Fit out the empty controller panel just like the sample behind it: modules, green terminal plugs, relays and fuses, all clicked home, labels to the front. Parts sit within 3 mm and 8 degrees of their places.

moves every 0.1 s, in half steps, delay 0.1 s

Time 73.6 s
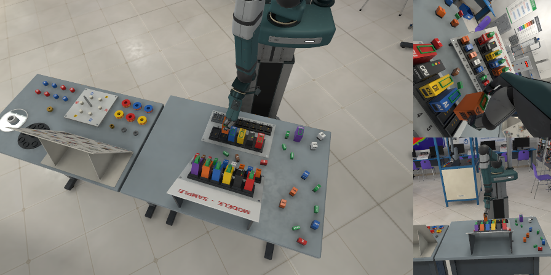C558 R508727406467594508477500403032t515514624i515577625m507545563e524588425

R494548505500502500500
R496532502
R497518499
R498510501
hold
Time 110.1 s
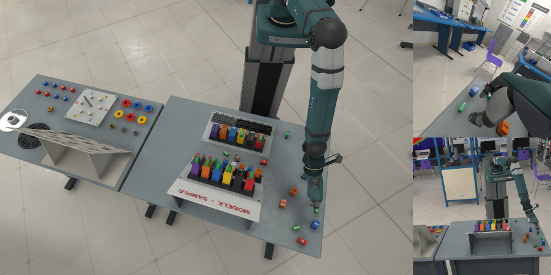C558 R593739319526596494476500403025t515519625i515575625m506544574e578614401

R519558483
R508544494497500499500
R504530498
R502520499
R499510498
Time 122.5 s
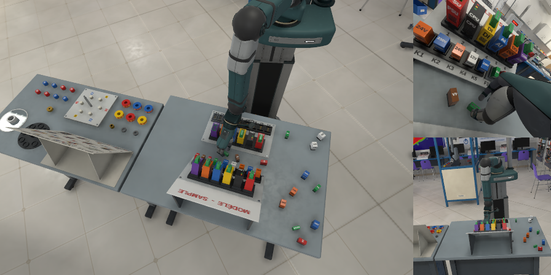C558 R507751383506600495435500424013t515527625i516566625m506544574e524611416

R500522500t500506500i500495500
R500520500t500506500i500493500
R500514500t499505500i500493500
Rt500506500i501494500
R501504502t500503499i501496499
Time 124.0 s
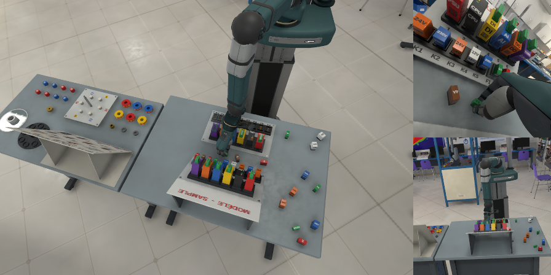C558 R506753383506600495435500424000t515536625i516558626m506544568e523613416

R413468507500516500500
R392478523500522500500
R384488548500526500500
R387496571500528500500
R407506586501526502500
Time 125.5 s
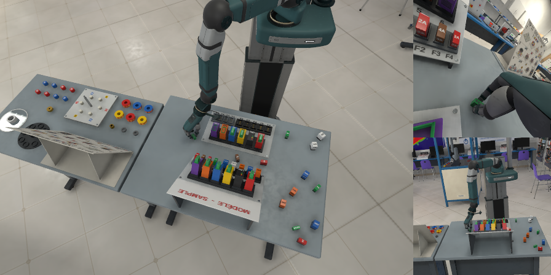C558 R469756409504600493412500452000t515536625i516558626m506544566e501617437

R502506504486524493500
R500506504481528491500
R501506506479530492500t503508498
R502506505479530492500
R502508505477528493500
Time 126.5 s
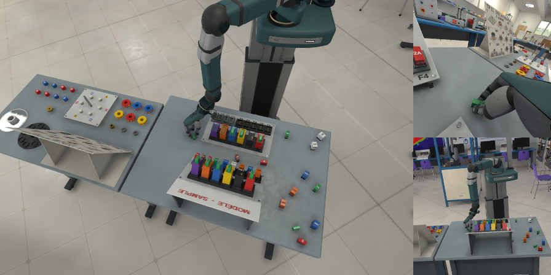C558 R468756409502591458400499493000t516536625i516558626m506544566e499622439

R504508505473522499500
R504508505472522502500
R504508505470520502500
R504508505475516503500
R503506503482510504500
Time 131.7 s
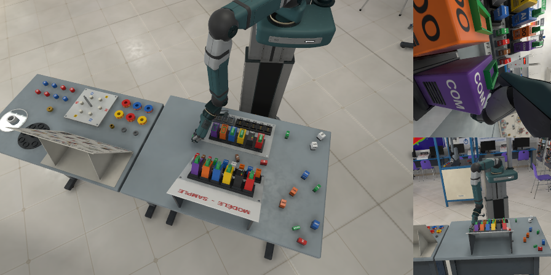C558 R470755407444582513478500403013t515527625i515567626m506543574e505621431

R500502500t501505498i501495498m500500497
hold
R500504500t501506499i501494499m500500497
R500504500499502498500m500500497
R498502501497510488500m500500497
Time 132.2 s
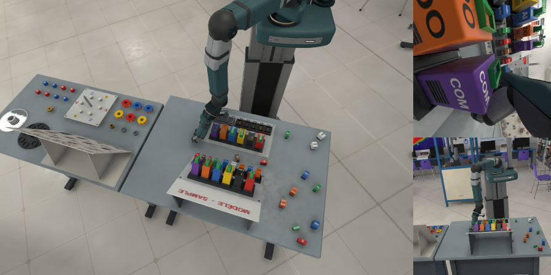C558 R470755407444582513477500403012t515528624i515566625m507543571e505622431

R496502500495518478500m500500497
R493502499493524475500
R494502501490526474500m500501498
R494500501489528476500
R496500500489528476500
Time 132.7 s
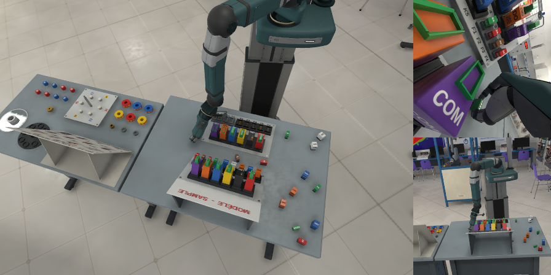C558 R469756407463592516460500408012t515528624i516566625m507544567e504619433

R496500500488528479500
R496500502488528479500
R496500502487528482500
R496500500486528484500
R496500502488524488500
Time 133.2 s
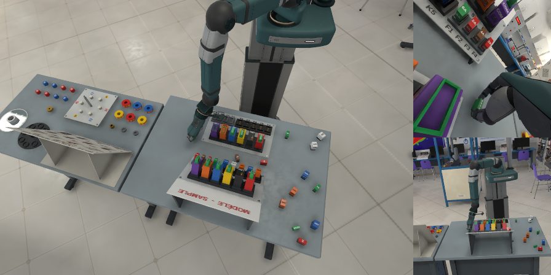C558 R469756407486598511436500423012t515528624i516566625m507544567e503616435

R496502502491518491500
R498502501495510494500
hold
hold
R504488500t502508498i501493498
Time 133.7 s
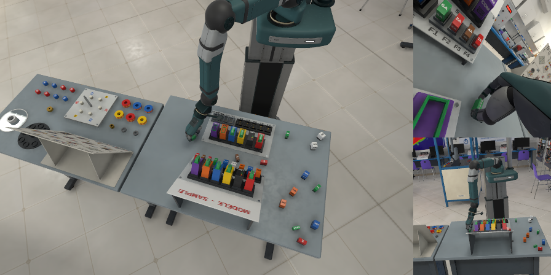C558 R469756407492599508429500429013t515528624i516566625m507544567e503616435

R508474499500498500500t502515496i501486496
R514456496501496502500t503522493i503479493m500500499
R522440495501494502500t502523493i503478493m500500498
R539426493503490501500t502522493m500500497
R557418494503486503500
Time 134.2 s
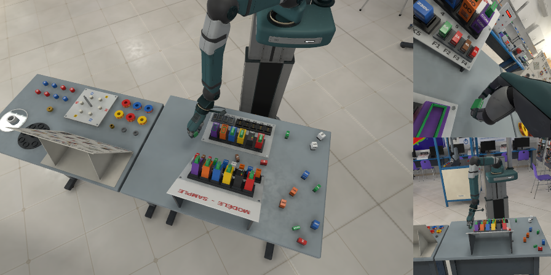C558 R473745407491599508432499427011t516529624i515566625m507545565e505607435

R579428495504478505500
R597444496505472506500
R602466498506468508500
R598486497506470508500
R581502499505474506500
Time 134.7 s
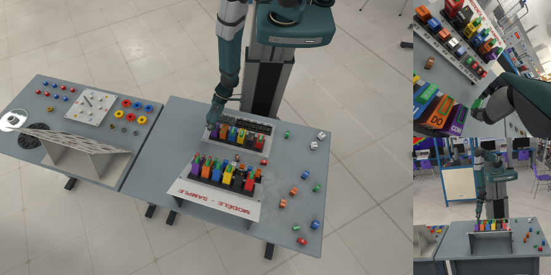C558 R494730406483598509450499413011t516529624i515566625m507544563e516590431

R563510498504478505500
R541516499503486503500
R523518498501492502500
R510514498500496500500
R504508498
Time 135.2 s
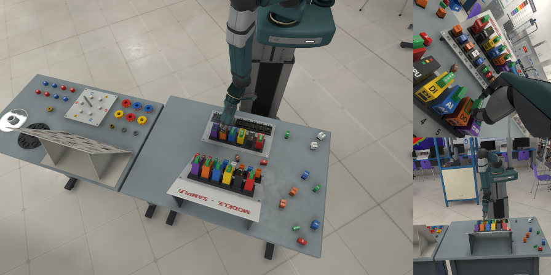C558 R506733406478597509463500407011t516529624i515566625m507544563e521593425

R502504499
hold
hold
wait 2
R503502501503490507500
R503506501504482514500
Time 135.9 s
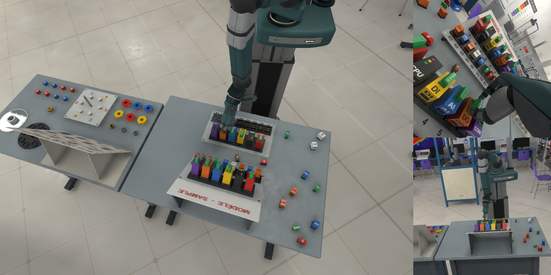C558 R506734406478597509463500407011t516529624i515566625m507544563e521594424

R503508501502486510500t501522493i504478492m500501499
R502506499
R500506500
R500508500500500500500
R500510500
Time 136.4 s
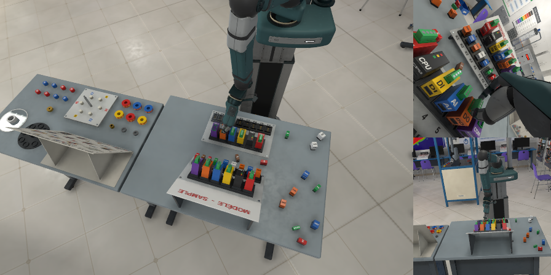C558 R507735406471595508471500404012t516529624i516565625m507545563e521596423

R500514500
R500516500
R502518499
R502518499
hold
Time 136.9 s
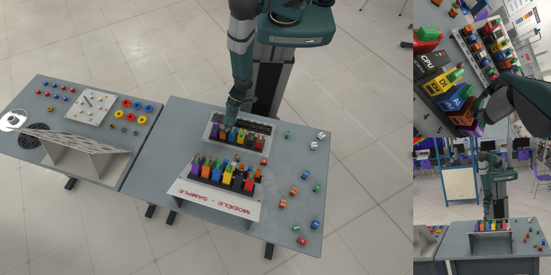C558 R507737406471595508471499404012t514528624i515565625m507545563e520598422

R500508500
R500502500
R499502498
hold
hold
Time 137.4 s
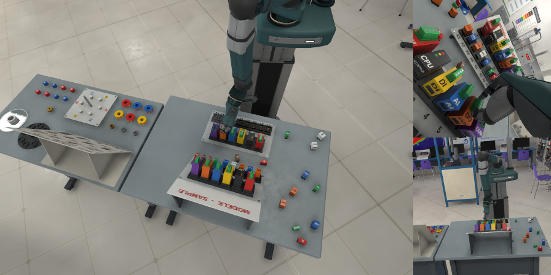C558 R507737406471595508471500404012t515528624i515565625m507545563e521598423

Rt501511497i502489497
R500502500t499500500i500499500
R500500500t500498500i500502500
R500498500t500496500i500504500
R500488500t500493500i500506500m500499503
R501472497i500506500m500499506
R504452494t501497500i500503500
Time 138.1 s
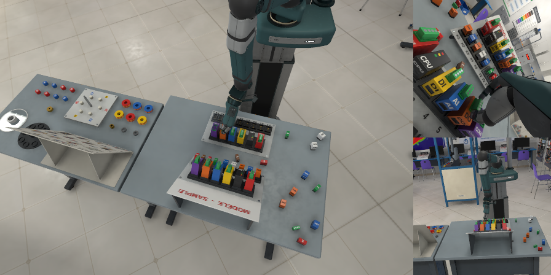C558 R507736406471595509471500404019t515523624i515570625m507545563e521597423

R509436485499500498500m500500506
R520428462495500494500m499500505
R530428445491502489500m499499505
R523454459
R510482482
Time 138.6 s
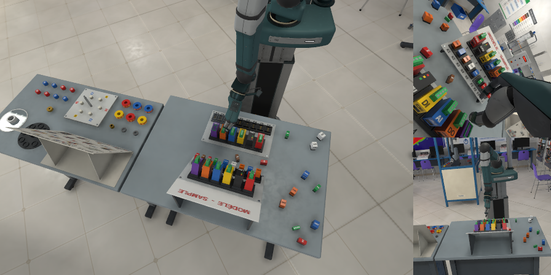C558 R511720399475597505471497404023t515520624i515573625m506544572e529580426

R501498497499500498500
hold
R506498493499500498500t500505500i500496500
R524484456495500494500
R545472416490500487500t500505500i500496500
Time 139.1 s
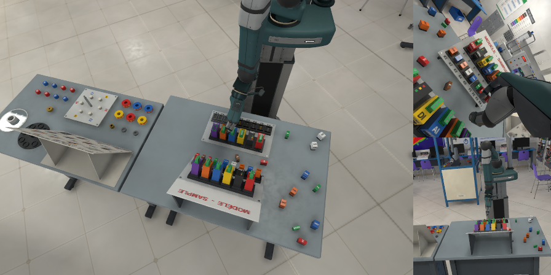C558 R512717397477597504471497404021t516521624i516572625m506543574e532578427

R557470393488498483500
R561476389490498483500t500509498i500491498m500500498
R563482388490498483500t500503499i500496499m500501500
R562486386491498484500t500510498i501490498m500500498
R564490385493500484500t499496501i499503501m500500502
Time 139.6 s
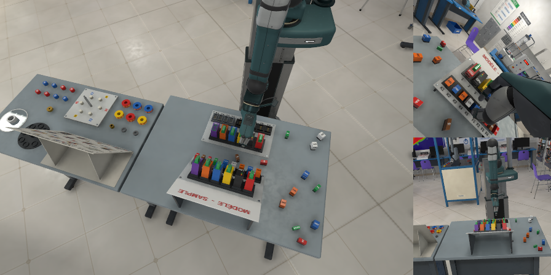C558 R526711371490599495471493405008t516531623i516564624m506543573e545575422

R564494385493502484500
R564494385493502484500
R565496387493502484500
R563496388493504484500
R563498388494506483500
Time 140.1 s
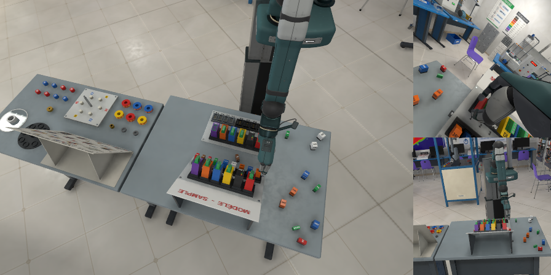C558 R543709340505599490469492405013t515527624i515567625m506543575e555582414

R562498386494508483500
R562500386494508481500
R561502387494510481500
R560502389495510480500
R555502398495512480500
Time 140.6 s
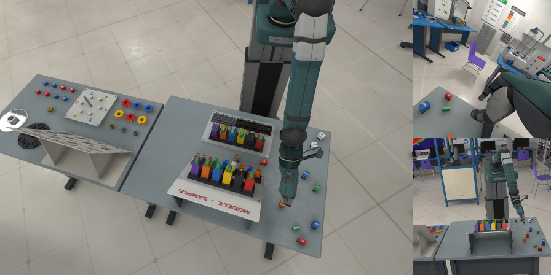C558 R560709310521597485461494408013t515527624i515567625m506543575e563596406

R547504410494512483500
R538506428494512483500
R527508444495512485500
R517508459497510488500
R512508473499506492500
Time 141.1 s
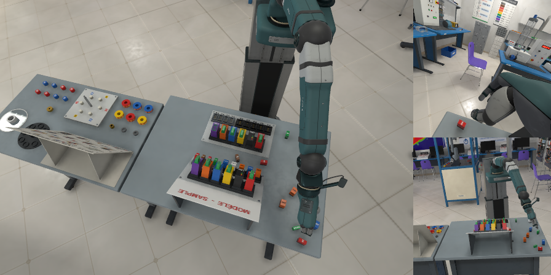C558 R573710289534592480451499413013t515527624i515567625m506543575e568617401

R507506486
R502506495
hold
hold
hold
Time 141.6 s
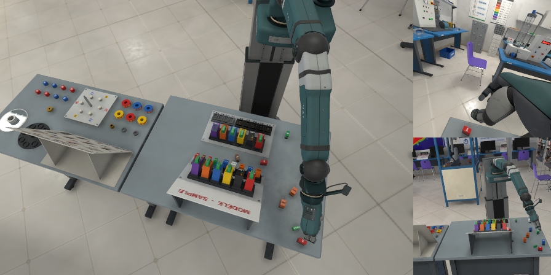C558 R575711285537590479449500414013t515527624i515567625m506543575e569624400

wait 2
R500502500
R500512500e500512500
R500526500e500526500
R500538500e500538500
R500548500e500546500
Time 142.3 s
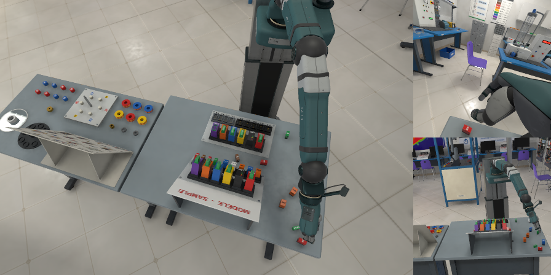C558 R575715285537590478449500414013t515527624i515567625m506543575e569627400

R500552500e500550500
R500546500e500546500
R500540500e500540500
R500538500e500538500
R500536500e500536500
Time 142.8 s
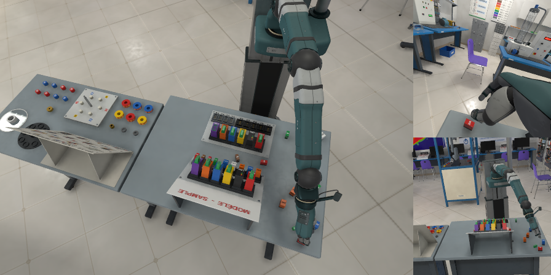C558 R575728285537590478449500414013t515527624i515567625m506543575e569639400

R500532500e499532498
R500532500e500532500
R498534501e500534500
R500530500e499532498
R500526500e499526498
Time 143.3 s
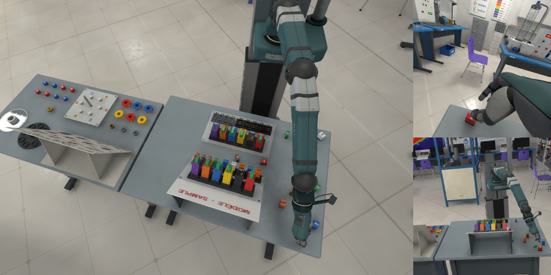C558 R575737285537590478449500414013t515527624i515567625m506543575e569648400

R500524500e499526498
R498526501e499526498
R500526500e499526498
R500526500e502526499
R500526500e502526499
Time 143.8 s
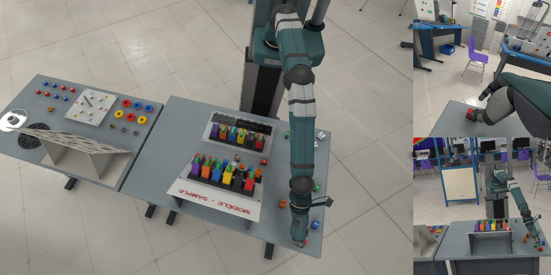C558 R575743285537590478449500414013t515527624i515567625m506543575e569655400

R500526500e499526498
R500524500e499524498
R500516500e500516500
hold
hold
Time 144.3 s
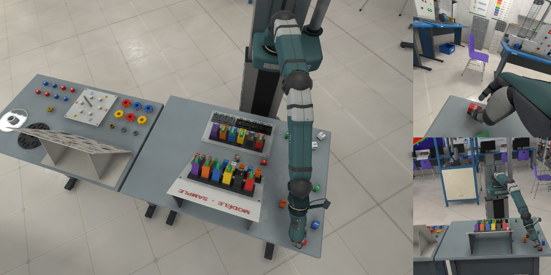C558 R575749285537590478449500414013t515527624i515567625m506543575e569661400

hold
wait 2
R500510500501498502500t500506500i500496500
R502520499502496504500
R504526498502496504500i500496500
R505524498t500504500i500495500
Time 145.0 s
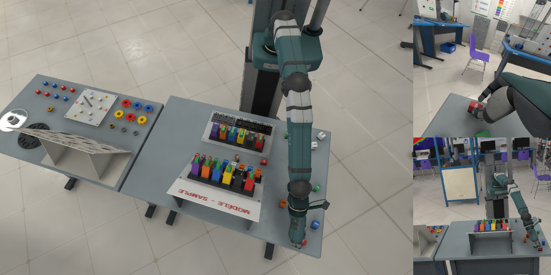C558 R575752285536591480450500413007t515532624i515564625m506543574e569664400

R504516498t500504500
R502508499t500504500i500495500
R499504498t500501500i500498500
Rt501504498i501495498m500500498
Rt501505498m500500497
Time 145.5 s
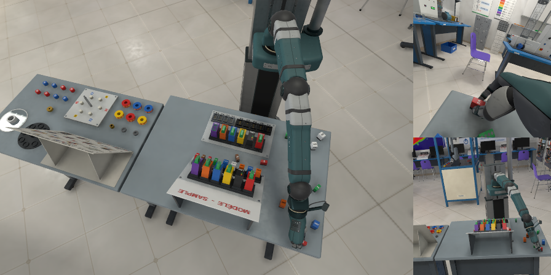C558 R576754284536591480451500413003t515534625i515560626m506543574e569669401

Rt501507498i501494498m500500497
Rt500507499m500500497
Rt500506499m500500497
R500500500m500500497
R499492503
R496480506m500500497
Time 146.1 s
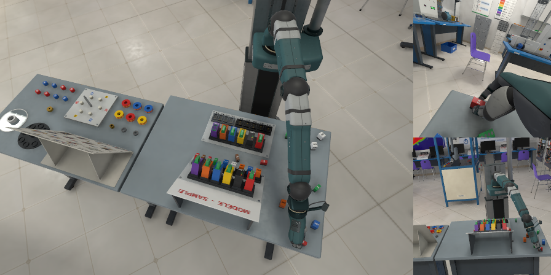C558 R576754284536591480451500413002t515535625i516559625m506544569e569669401

R497464517
R500456533
R507462558
R516476583500498500500
R521494589
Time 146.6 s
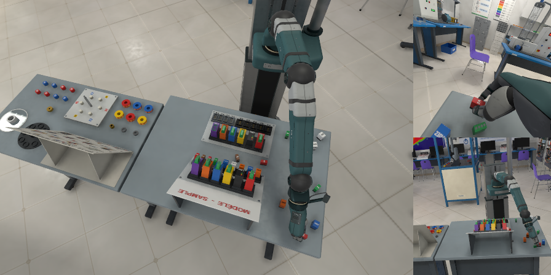C558 R576747291536591479451500413002t515535625i516559625m506544567e569650401

R520510583502498499500
R517526561503498501500
R513536538503498501500
R508534518
R503526507
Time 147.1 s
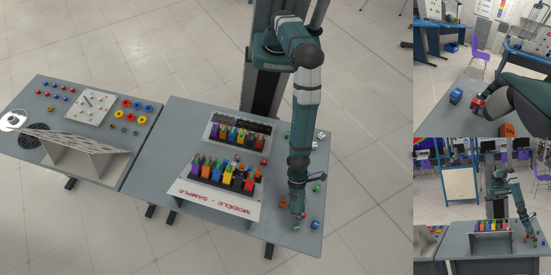C558 R579750310536591480453500412002t515535625i516559625m506544567e571636404

R501518502
R502512499500500500500
R502508499
R500508500499502498500
R497508503494510492500
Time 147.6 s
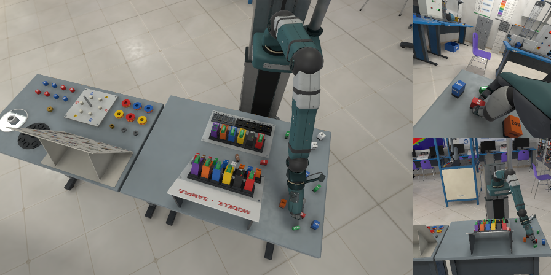C558 R580754310536591481453500412002t515535625i516559625m506544567e571640403

R497508503490518483500
R498508505486522480500
R498508505486522478500
R496510506483520477500
R496510506483518477500
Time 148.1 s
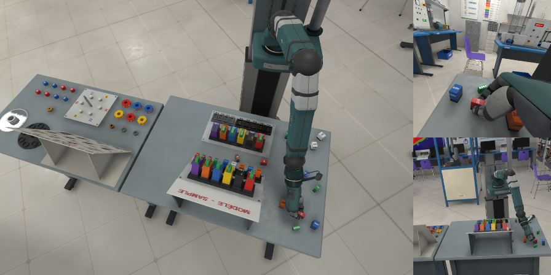C558 R580755310545583467441500420002t515535624i516559625m506544567e571641403

R498508505485514482500
R499506503489510485500
R499504503494506492500
hold
hold
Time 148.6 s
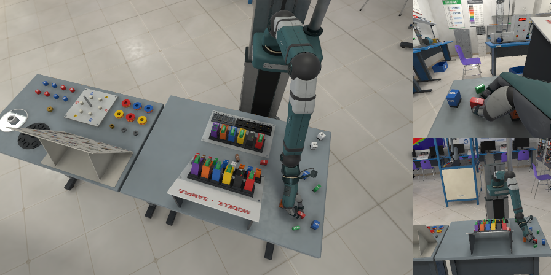C558 R580756311551571452432500427001t515535624i516558625m506544566e571644402

hold
R499498498t500503499i500498500
R499496498t500499500i500501500
R500494500t500497500i500502500
R500494500t500495500i500504500
R496486502498500501500t500493500i499507500m500500502
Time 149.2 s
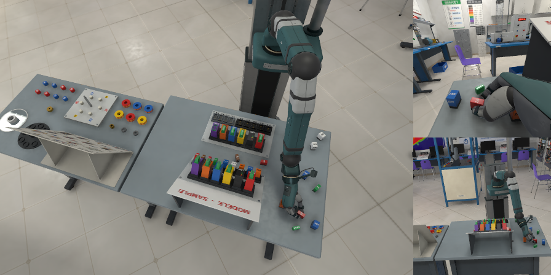C558 R580755311551571452432500427003t515533624i516560625m506544566e571643402

R494478505499498503500m500499503
R492470501505490515500i499503500m500498504
R492466493511480528500t500499500m500499504
R493470484514472540500m500500502
R493476475514464546500m500501502
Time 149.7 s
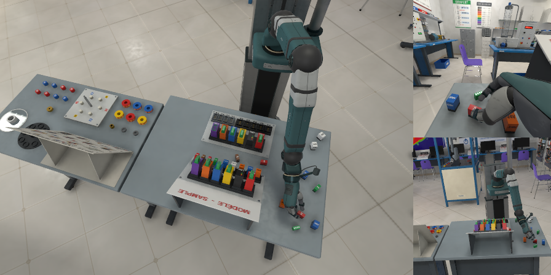C558 R577748310542582462442493419012t515527624i515566625m506542571e570636404

R496482467516458550500
R498488461519454551500m500501502
R500494461519450551500
R498498461518450549500m500501502
R499504468515452544500
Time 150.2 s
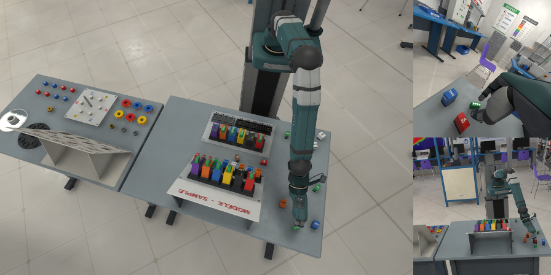C558 R576746302514598486481489402012t515527624i515566625m506543573e570638404

R500506471513456538500
R502510479511464530500
R501514487508472523500
R500516491505480515500
R500518496501490508500
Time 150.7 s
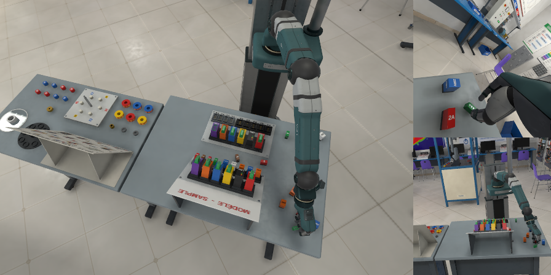C558 R574749297488599497517499401013t515527624i515566625m506544574e571648401

R499514498
R500508500500500500500
R500502500
R500502500
hold
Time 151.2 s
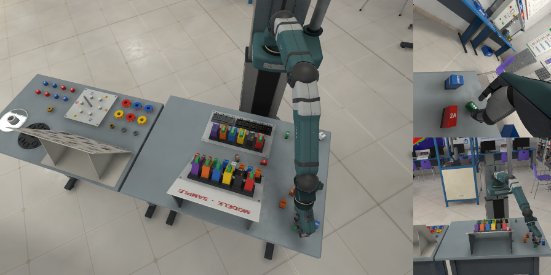C558 R574751297486599497520500402013t515527624i515566625m506544574e572652401

hold
hold
R500508500500498500500t500505500i500495500
R501516502501498502500
R499520503t500505500i500495500
R498518501t500505500i501495500
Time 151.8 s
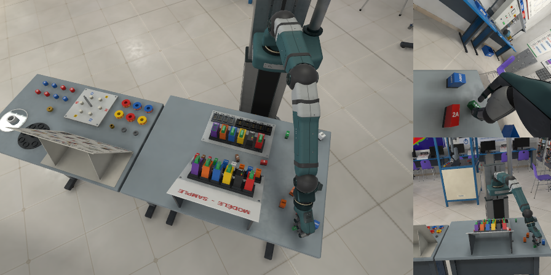C558 R574754297485599497520500402006t515531624i515562625m506544574e572654401

R497512499t500505500i501495500
R500508500t500505500i501495500
Rt500502499i500498499
Rt501505498i501495498m500500498
R500502500m500500497
